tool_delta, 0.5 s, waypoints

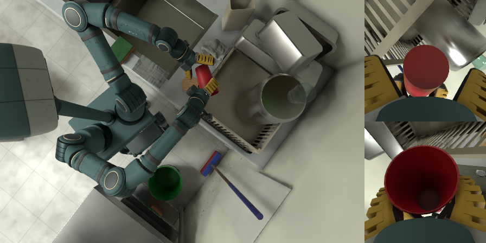R 100 801 195, 40 59 70, -63 74 -26, 62. L 83 808 266, 72 56 -41, 68 -70 25, 87. Camera 1094, 0 100 6, 100 0 0

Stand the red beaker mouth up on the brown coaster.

R494513477484512478490 L516504438495507504501
